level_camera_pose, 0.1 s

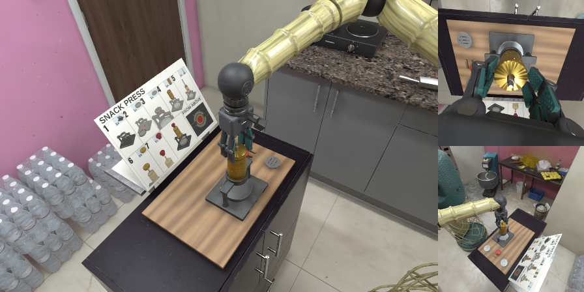R 17 643 606, 0 100 0, -75 0 -67, 57. Camera 901, -4 72 69, 100 5 0
R504661401500600500425500433057

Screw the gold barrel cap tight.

R504661401500600500404500473046
